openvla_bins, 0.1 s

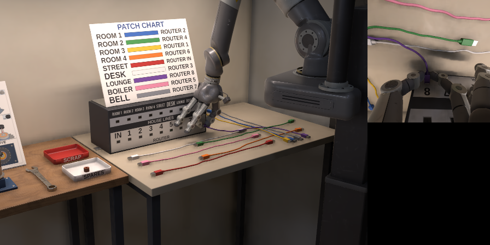R 80 4 1865, -15 90 41, -77 15 -62, 8, tips 0 -21 175, 30 112 167, 0 11 177, -30 115 165. Base. Camera 604, 0 -96 -29

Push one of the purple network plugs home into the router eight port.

132 129 122 128 128 128 0 128 128 128 128 127 129 128 128 128 128 127 129 128 128 128
